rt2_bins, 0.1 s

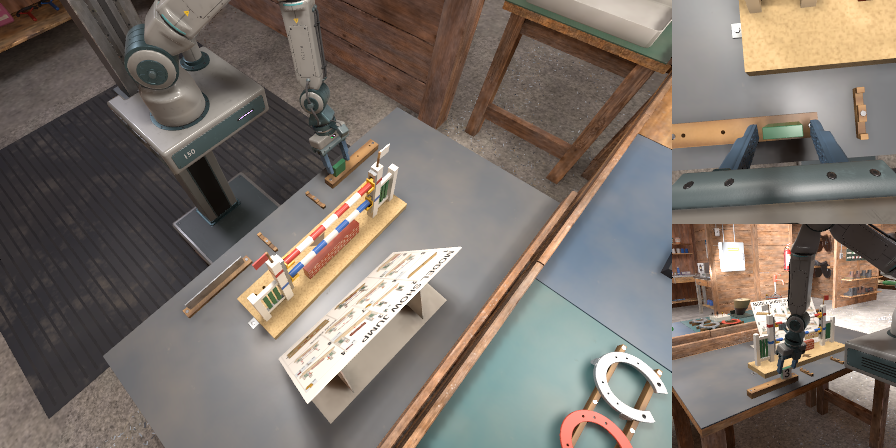R 434 254 829, 35 0 -94, 0 -100 0, 62. Base. Camera 933 -243 1686, -36 34 -87, 73 69 -3

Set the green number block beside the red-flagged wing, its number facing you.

0 129 128 126 128 128 128 112 128 128 128
